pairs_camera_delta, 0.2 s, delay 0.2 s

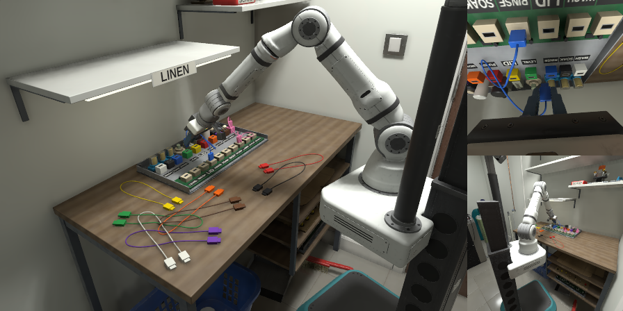R -166 -57 1266, -51 53 68, -57 39 -73, 21. Base. Camera 651, -4 -88 -47

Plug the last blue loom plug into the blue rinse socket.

position x=-50 y=+20 z=+24 rotation rx=+1.0 ry=+1.9 rz=+0.7 grip=-21 | base forward=+0 left=+0 turn_left=+0.0
